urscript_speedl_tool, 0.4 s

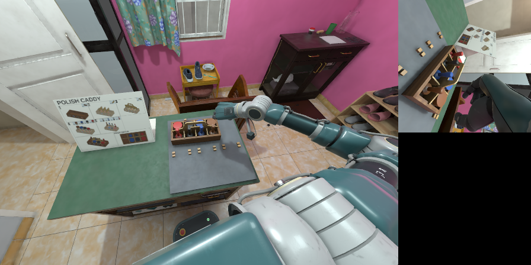R 108 502 449, 0 78 62, -100 1 -1, 20, tips 15 23 125, 15 71 125, 6 43 74, -10 40 66, -22 39 60. Base. Head -22 55. Camera 700, 0 82 57, 100 0 0

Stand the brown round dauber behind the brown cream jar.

speedl(in_tool([-0.031, -0.119, -0.017, -0.04, -0.03, -0.01]), a=5)
rq_move(202)
set_thumb([0.000, 0.000, 0.000])
set_index([0.000, 0.000, 0.000])
set_middle([0.000, 0.000, 0.000])
set_ring([0.000, 0.000, 0.000])
set_little([0.000, 0.000, 0.000])
set_base([0.000, 0.000, 0.000])
set_head([0.00, 0.00])
